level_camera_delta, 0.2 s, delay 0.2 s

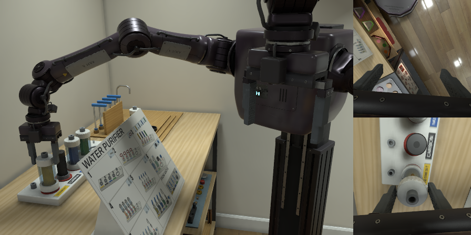R -422 447 938, 0 100 0, 100 0 -5, 60. L 165 185 502, 0 100 0, 68 0 -73, 110. Base. Camera 1363, -1 32 95, 100 2 0

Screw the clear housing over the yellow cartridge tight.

R500500500500406500500 L500500500 B500500500
